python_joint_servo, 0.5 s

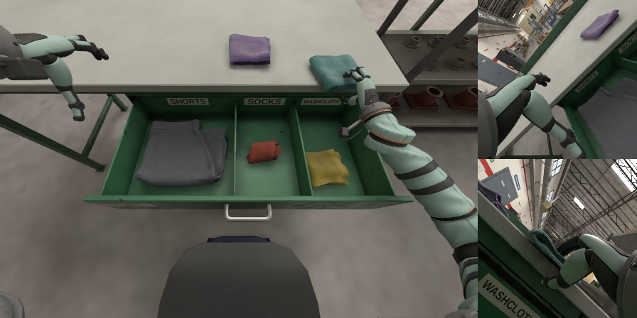R joints 25 57 -9 111 -11 -29 80, 649 -325 203, 81 8 -58, 57 6 82, 51, tips 12 8 104, 18 71 105, 3 71 105. L joints 61 79 -4 135 114 -125 103, 490 266 336, 9 0 -100, -100 -2 -9, 81, tips 13 31 89, 18 -110 90, 3 -110 91. Torso joints 97. Base. Head 0 45. Camera 244 0 551, 42 0 -91, 0 -100 0
right.servo_j([0.435, 0.991, -0.154, 1.944, -0.195, -0.503, 1.397])
right.gripper.move(0.051)
right.move_thumb(0.012, 0.008, 0.104)
right.move_index(0.018, 0.071, 0.105)
right.move_middle(0.003, 0.071, 0.105)
left.servo_j([1.056, 1.377, -0.065, 2.353, 1.993, -2.179, 1.795])
left.gripper.move(0.081)
left.move_thumb(0.013, 0.031, 0.089)
left.move_index(0.018, -0.110, 0.090)
left.move_middle(0.003, -0.110, 0.091)
torso.move(0.097)
base.move(0.000, 0.000, 0.000)
head.move(-0.001, 0.785)

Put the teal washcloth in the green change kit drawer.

right.servo_j([0.402, 1.001, -0.136, 1.981, -0.190, -0.517, 1.405])
right.gripper.move(0.041)
right.move_thumb(0.012, 0.013, 0.104)
right.move_index(0.018, 0.066, 0.105)
right.move_middle(0.003, 0.066, 0.105)
left.servo_j([1.059, 1.377, -0.066, 2.352, 1.995, -2.180, 1.796])
left.move_thumb(0.012, 0.032, 0.089)
left.move_middle(0.004, -0.110, 0.091)
